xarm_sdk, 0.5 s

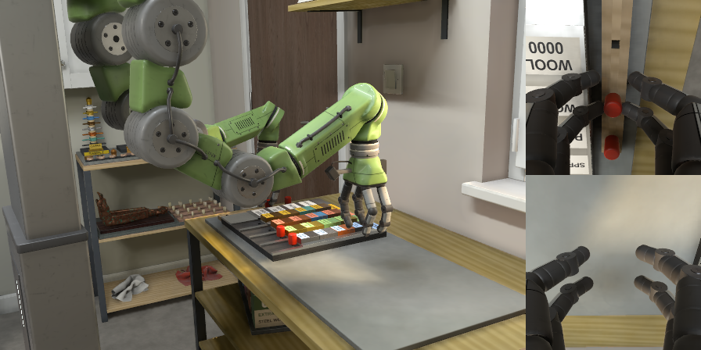R 495 -200 123, 0 0 -100, 8 100 0, 46, tips 19 -31 147, 18 31 147, -18 31 147, -18 -31 147. L 540 322 50, -12 1 -99, 9 100 0, 28, tips 18 22 146, 18 -22 147, -18 -16 146, -18 16 146. Base. Camera -228 -1062 498, 47 85 -23, 87 -49 -4
right.set_servo_cartesian([495.2, -199.7, 122.9, -179.8, 0.1, 175.2])
right.set_gripper_position(309)
right.move_thumb(18.7, -31.1, 146.7)
right.move_index(18.4, 30.7, 146.9)
right.move_middle(-18.4, 31.0, 146.8)
right.move_ring(-18.4, -31.3, 146.7)
left.set_servo_cartesian([540.4, 322.3, 50.0, -180.0, -7.1, 175.1])
left.set_gripper_position(187)
left.move_thumb(18.4, 22.2, 146.2)
left.move_index(18.4, -21.5, 146.8)
left.move_middle(-18.4, -16.1, 146.1)
left.move_ring(-18.4, 16.3, 146.1)
base.move(0.0, 0.0, 0.0)

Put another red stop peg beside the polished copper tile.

right.set_servo_cartesian([495.3, -199.7, 122.9, -179.8, 0.1, 175.2])
right.move_index(18.4, 30.8, 146.8)
right.move_middle(-18.4, 31.0, 147.0)
right.move_ring(-18.4, -31.2, 146.8)
left.set_servo_cartesian([540.0, 321.4, 73.8, -180.0, -7.1, 175.1])
left.set_gripper_position(190)
left.move_thumb(18.4, 22.4, 146.2)
left.move_index(18.4, -21.9, 146.9)
left.move_middle(-18.4, -1.0, 139.9)
left.move_ring(-18.4, 1.1, 139.8)
